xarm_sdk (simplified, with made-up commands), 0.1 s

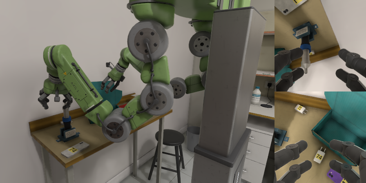R 554 -14 243, 56 15 -82, 27 -96 0, 34, tips 18 -27 146, 18 22 146, -18 22 146, -18 -22 146. L 489 322 247, 56 -13 -82, 41 90 14, 55, tips 18 36 147, 18 -35 147, -18 -35 147, -18 35 146. Base. Camera -245 622 492, 64 -73 -25, -75 -66 2
right.set_servo_cartesian([553.5, -13.5, 242.6, 180.0, -35.2, 15.6])
right.set_gripper_position(226)
right.move_thumb(18.4, -27.1, 146.3)
right.move_index(18.4, 22.4, 145.9)
right.move_middle(-18.4, 22.4, 145.9)
right.move_ring(-18.4, -22.4, 145.9)
left.set_servo_cartesian([489.1, 321.9, 246.9, 170.4, 34.0, 150.4])
left.set_gripper_position(368)
left.move_thumb(18.4, 35.6, 146.5)
left.move_index(18.4, -34.9, 146.6)
left.move_middle(-18.4, -34.9, 146.6)
left.move_ring(-18.4, 34.7, 146.5)
base.move(0.0, 0.0, 0.0)

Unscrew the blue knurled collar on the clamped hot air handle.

right.set_servo_cartesian([553.6, -13.9, 241.9, 179.9, -35.2, 15.1])
right.set_gripper_position(237)
right.move_thumb(18.4, -25.3, 146.9)
right.move_index(18.4, 25.2, 146.4)
right.move_middle(-18.4, 25.2, 146.4)
right.move_ring(-18.4, -25.2, 146.4)
left.set_servo_cartesian([510.8, 299.0, 256.7, 158.9, 25.4, 128.0])
left.set_gripper_position(372)
left.move_thumb(18.4, 35.4, 146.1)
left.move_index(18.4, -36.1, 146.5)
left.move_middle(-18.4, -36.1, 146.5)
left.move_ring(-18.4, 35.6, 146.5)
base.move(0.1, 0.1, 0.0)
